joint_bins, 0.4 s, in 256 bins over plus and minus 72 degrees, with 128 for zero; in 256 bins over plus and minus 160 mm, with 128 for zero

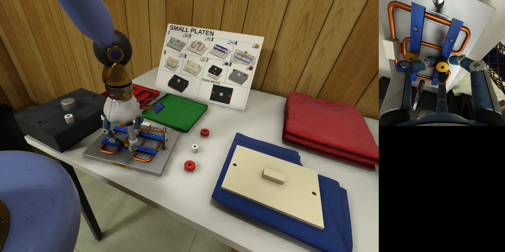R joints -33 39 -32 128 51 26 141, 414 36 47, 1 1 -100, -100 3 -1, 34, tips 0 -24 146, 22 12 147, -21 13 147. Torso joints 579. Camera 109 -271 416, 74 30 -60, 42 -90 7

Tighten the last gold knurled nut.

140 124 141 128 109 123 79 61 128 128 128 128 128 128 127 128 128 128
